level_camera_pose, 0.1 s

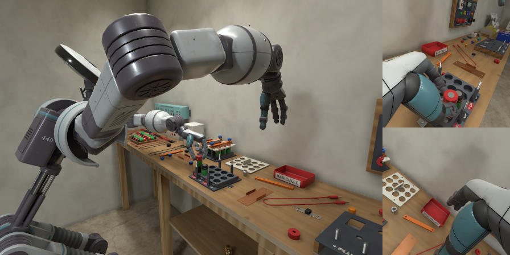R 304 152 787, 0 100 0, 70 0 72, 119, tips 21 -14 152, 30 130 154, 6 130 155. L 28 361 1001, 5 76 -64, -100 9 2, 11, tips 27 -37 153, 23 -81 154, 9 -56 79. Base. Camera 464, -1 20 98, 100 3 0
R576538447500600500570500572119t500500500i500500500m500500500 L507590500505576436400509502011t500500500i500500500m500500500 B500500500

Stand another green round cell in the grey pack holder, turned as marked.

L507592500505576436400509502000t501466487i507534486
